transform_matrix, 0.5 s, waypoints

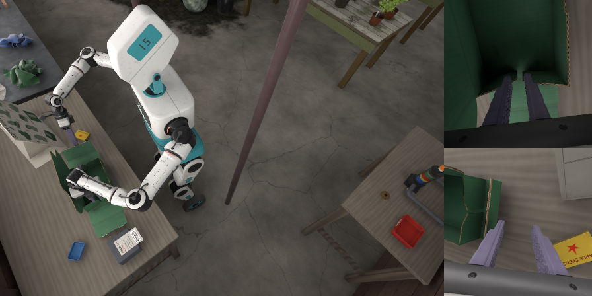R 510 -228 91, 7 41 -91, 3 -91 -41, 47. L 508 143 77, 1 -1 -100, -100 -1 -1, 22. Base. Camera 278 771 1329, -34 -39 -85, -85 52 10
right matrix: 0.997 0.034 0.075 0.510 0.000 -0.911 0.412 -0.228 0.082 -0.411 -0.908 0.091; gripper: 0.047
left matrix: 0.010 -1.000 0.014 0.508 -1.000 -0.010 -0.006 0.143 0.006 -0.014 -1.000 0.077; gripper: 0.022
base: 0.000 0.000 0.000

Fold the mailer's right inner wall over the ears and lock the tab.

right matrix: 0.985 0.054 0.162 0.510 -0.034 -0.868 0.495 -0.160 0.167 -0.494 -0.854 0.083
left matrix: 0.015 -1.000 -0.002 0.507 -1.000 -0.015 0.003 0.149 -0.003 0.002 -1.000 0.060; gripper: 0.025
